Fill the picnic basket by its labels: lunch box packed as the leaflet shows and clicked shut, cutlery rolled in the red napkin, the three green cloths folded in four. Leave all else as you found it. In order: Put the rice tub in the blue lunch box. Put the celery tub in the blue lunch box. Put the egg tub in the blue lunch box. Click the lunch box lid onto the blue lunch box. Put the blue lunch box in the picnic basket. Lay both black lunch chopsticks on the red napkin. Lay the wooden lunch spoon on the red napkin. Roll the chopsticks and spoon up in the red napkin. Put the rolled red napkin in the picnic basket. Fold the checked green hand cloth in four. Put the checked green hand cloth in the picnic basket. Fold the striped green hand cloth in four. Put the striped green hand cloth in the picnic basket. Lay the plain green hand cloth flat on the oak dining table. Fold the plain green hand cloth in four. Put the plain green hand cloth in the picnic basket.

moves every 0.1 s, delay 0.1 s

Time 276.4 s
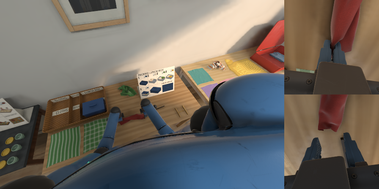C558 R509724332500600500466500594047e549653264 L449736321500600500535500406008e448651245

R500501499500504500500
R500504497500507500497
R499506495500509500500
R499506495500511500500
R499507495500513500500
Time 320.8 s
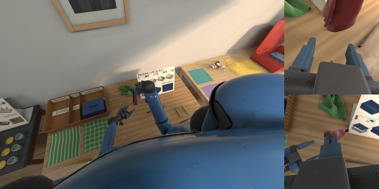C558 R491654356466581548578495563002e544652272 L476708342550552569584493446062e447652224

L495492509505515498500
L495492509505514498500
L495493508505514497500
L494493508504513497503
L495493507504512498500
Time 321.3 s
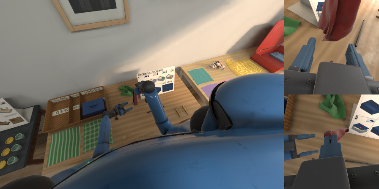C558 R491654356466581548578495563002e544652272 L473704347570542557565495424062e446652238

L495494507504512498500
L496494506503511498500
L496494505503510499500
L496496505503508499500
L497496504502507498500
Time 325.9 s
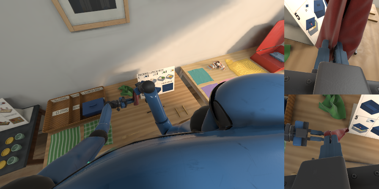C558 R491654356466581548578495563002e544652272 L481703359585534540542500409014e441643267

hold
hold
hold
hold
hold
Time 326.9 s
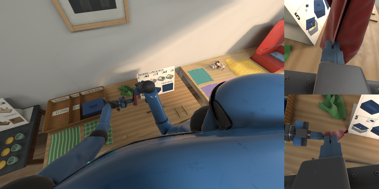C558 R491654356466581548578495563002e544652272 L481703359585534540542500409002e441643267

hold
hold
hold
hold
hold
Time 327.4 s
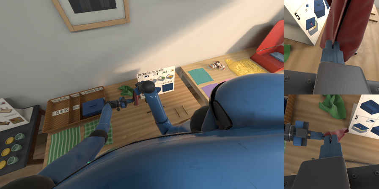C558 R491654356466581548578495563002e544652272 L481703359585534540542500409002e441643267

R502501497500497499500 L496500495500500504500
R504502495500494497500 L492500491499499507500
R505503493500492495500 L490499487498499508500
R505504492500491494500 L489499486498500509500
R506505492500491494500 L487499484497500510500
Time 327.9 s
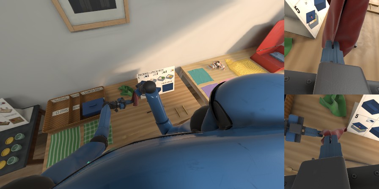C558 R492655354466583545571491570002e545652271 L477702355581544539543502410002e442646260

R506506492499490494500 L486499483497499511500
R506508491499489493500 L486498483497499512500
R507509490500488493500 L486497482497500512500
R507509490500488493500 L486497480497500513500
R506510489500487492500 L486496479496500514500
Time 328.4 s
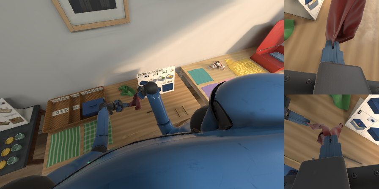C558 R496660349469588537551483585002e546652269 L469701344566565537543508410002e444651244

R506512488500487491500 L485495479496500514500
R505513489499487492500 L485494479496500514500
R504514489499487492500 L486493479496499514500
R504514488500486492500 L487492479496499515500
R504515488500486492500 L488492480497500515500
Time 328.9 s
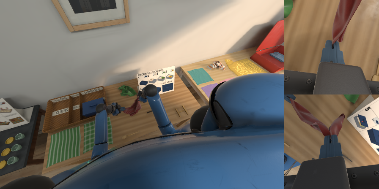C558 R499666343474592530527477594002e548653266 L461698333548582533542512410002e446652236

R503515488500487491500 L489491480497500514500
R502515488500487492500 L490491480496500514500
R501516488500487492500 L490491481496500514500
R500516488499487492500 L491491482496499513500
R499515488499488493500 L492490483497499513500
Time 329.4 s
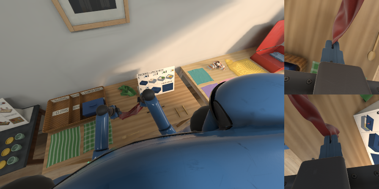C558 R500675336482596524498476597002e550652262 L455693322523593527538517409002e447653228

R499515489500489493500 L493491484497500513500
R498514489500489494500 L494492485497500512500
R498512490500490494500 L495492486497499510500
R498511491500491495500 L496492488497500509500
R497510492500492496500 L497493490498500508500
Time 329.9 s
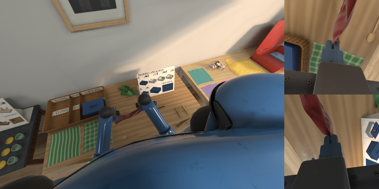C558 R499684330490597520473478594002e553652260 L451688313500598521535520408002e447653224

R497509493500494496500 L498495491498499507500
R499505496500496498500 L499497495499500504500
R500501499
L500499500500500500500
hold
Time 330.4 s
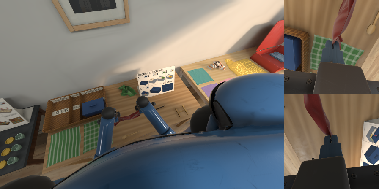C558 R498686328492598520466479592002e553652259 L451686310493598520534521408002e447652223

L500500500
hold
hold
hold
hold
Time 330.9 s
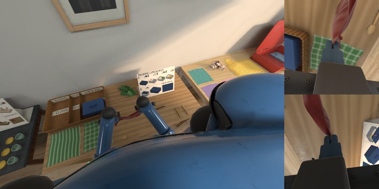C558 R498686328492598520466479592002e553652259 L451686310493598520534521408002e447652223

hold
hold
hold
hold
R500500499500500499500
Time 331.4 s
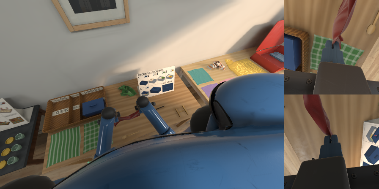C558 R498686328492598520466479592002e553652259 L451686310493598520534521408002e447652223

hold
R500500500
hold
hold
hold
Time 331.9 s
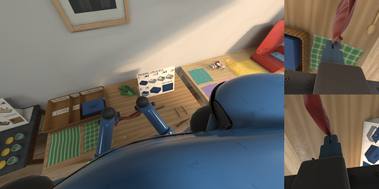C558 R498686328493598520466479592002e553652259 L451686310493598520534521408002e447652223

hold
hold
hold
hold
R503502493499500500500 L502503492499500500500
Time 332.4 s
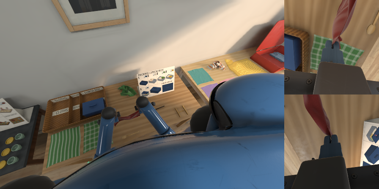C558 R498686328493598520466479592002e553652259 L451686310493598520534521408002e447652223

R507505485 L504506484
R508506482499500500500 L505506481499500500500
R508507482498500500500 L505506481499500500500
R507508485498500499500 L504508484498500499500
R505509489498500499500 L503509488498500499500
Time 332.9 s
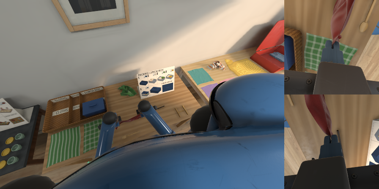C558 R502689320493598517466482592002e558651255 L453690302493598518534519408002e446652216

R502512495498500499500 L501511495497500499500
R501514500497500499500 L499514500497500499500
R499516504496500499500 L498516504497500499500
R498517506496500499500 L498517506496500499500
R497517508497500499500 L497517507496500498500
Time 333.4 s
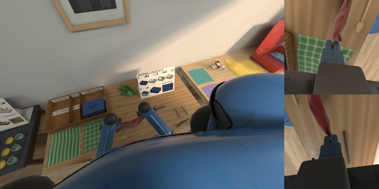C558 R502698319496599511466488593002e558651254 L453698301496599511534512407002e446652216

R496516509497500499500 L497517509497500498500
R496517511497500499500 L496517511497500499500
R496518513497500499500 L495517513
R495517515497500499500 L495517515498500499500
R494517515497500499500 L495518515497500499500
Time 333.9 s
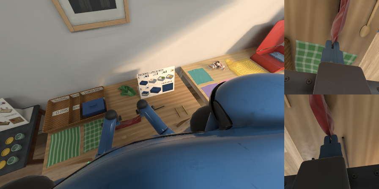C558 R500708326498600505466495594002e551652261 L450708308498600505535506406002e447653225

R494518516498500499500 L494518516497500499500
R494517516498500499500 L494517516498501499500
R494517516498500499500 L494516516498500499500
R495517516498500499500 L494516516498500499500
R494516516497500499500 L494516516497500499500
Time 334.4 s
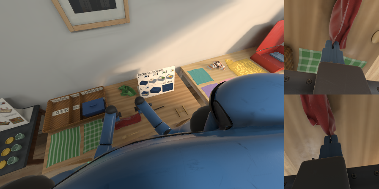C558 R497717334500600500466499594002e545652269 L447717316500600501535500406002e448652234

R493515517497500499500 L494516517497500499500
R494515518497500499500 L494515518497500499500
R494514518497500499500 L494515518497500499500
R493514518497500499500 L493515518497500499500
R493515518497500499500 L493514518498500499500
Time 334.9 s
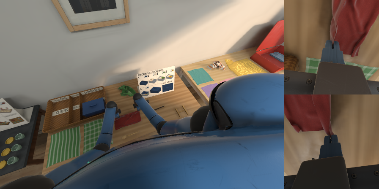C558 R493726344502600494466506594002e537650281 L444726326502600494534494406002e447650249

R494514518497500499500 L494513518498500499500
R495512516498500499500 L494512516497500499500
R495510514498500499500 L495510514
R495509512 L496509512499500500500
R496508511499500500500 L496508511499500500500
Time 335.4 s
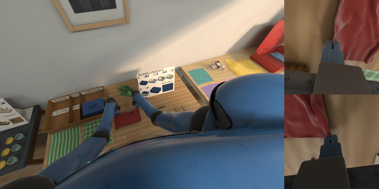C559 R490734353504599489466512593002e527643298 L440734335504599489534489407002e444642269

R496507510499500500500 L496507511498500499500
R496506510499500499500 L497507510
R497506509499500499500 L497506509499500500500
R498503506499500500500 L498503505
hold
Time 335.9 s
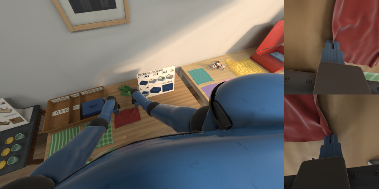C558 R488737358505599487466514593002e522637307 L439738340505599487534486407002e442634281

hold
hold
hold
hold
R500501500
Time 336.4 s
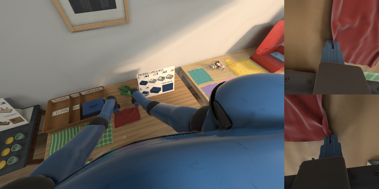C558 R488737359505599487466514593002e521636309 L439737340505599487534486407002e442633282

R500501500500500500510 L500501501500500500510
R500501501502500501500 L499501501502500500509
R500502501503500501521 L499502501503500501521
R500503501503500501500 L500503501503500501500
R498502504503500501500 L499502504503500501500
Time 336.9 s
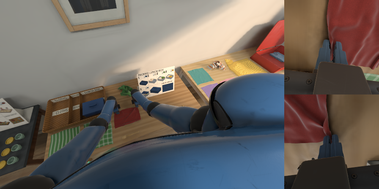C558 R488739359503599490466510593019e522637307 L438738341504599491534490407012e442635281

R497502507504500501500 L497502507503500501500
R496501511504500501500 L496501510504500502500
R496500512503500501500 L496500511504500502500
R496499512503500501500 L496500512504500501500
R496500511504500502500 L496500512504500501500
